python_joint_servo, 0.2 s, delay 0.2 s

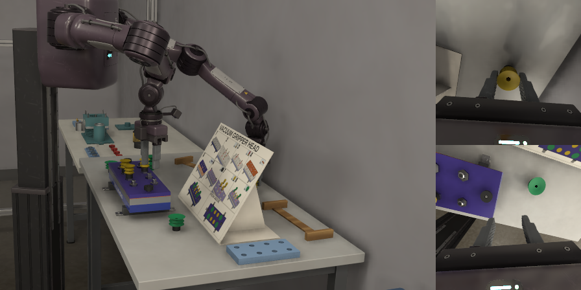R joints 87 36 -113 131 -73 -18 137, 286 -118 193, 0 0 -100, 71 -70 0, 47. L joints 70 14 -120 32 -54 17 -112, 595 252 35, 0 0 -100, 76 65 0, 36. Torso joints 930. Base. Camera 604 -1702 640, -7 97 -23, 100 8 4
right.servo_j([1.527, 0.637, -1.969, 2.292, -1.267, -0.308, 2.397])
right.gripper.move(0.047)
left.servo_j([1.226, 0.249, -2.087, 0.551, -0.944, 0.289, -1.952])
left.gripper.move(0.036)
torso.move(0.930)
base.move(0.000, 0.000, 0.000)

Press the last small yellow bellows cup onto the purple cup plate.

right.servo_j([1.526, 0.636, -1.969, 2.292, -1.267, -0.309, 2.398])
left.servo_j([1.260, 0.295, -2.064, 0.637, -0.963, 0.254, -1.940])
left.gripper.move(0.025)
